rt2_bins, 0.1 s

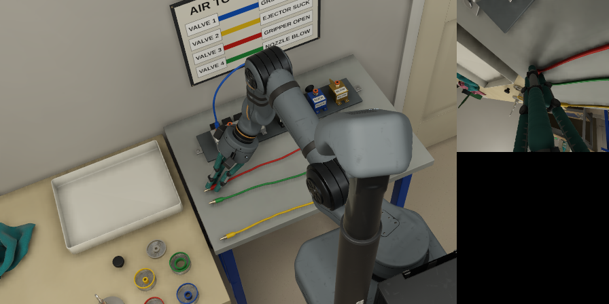R 549 265 20, -4 58 -81, 5 -81 -58, 16. Base. Camera -339 367 1403, 57 -11 -81, -35 -93 -13

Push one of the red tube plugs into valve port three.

0 130 124 140 125 125 130 243 128 128 128
